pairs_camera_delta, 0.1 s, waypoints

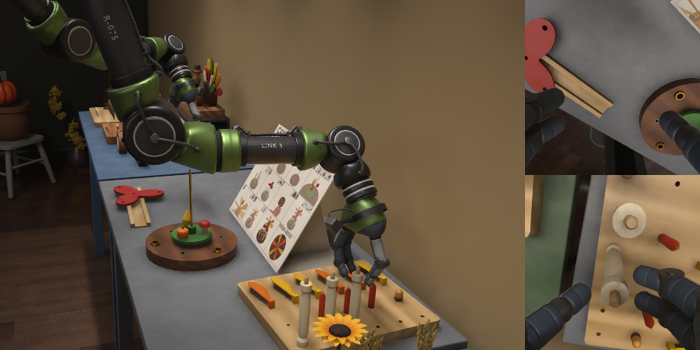R 181 185 1128, -3 95 32, -63 -27 73, 33, tips 0 -26 145, 12 25 147, -12 25 147. L -234 -127 1722, -9 97 20, 79 20 -58, 75, tips 0 47 145, 12 -46 147, -12 -45 147. Base. Camera 685, 3 -95 -32

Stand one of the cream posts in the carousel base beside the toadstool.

R: position x=+0 y=+0 z=+0 grip=-5 thumb thumb_x=+0 thumb_y=+4 thumb_z=+0 index index_x=+0 index_y=-4 index_z=+0 middle middle_x=+0 middle_y=-4 middle_z=+0 | L: position x=+0 y=+1 z=+1 grip=+1 thumb thumb_x=+0 thumb_y=+1 thumb_z=+0 index index_x=+0 index_y=+0 index_z=+0 middle middle_x=+0 middle_y=+1 middle_z=+0 | base forward=+0 left=+0 turn_left=+0.0
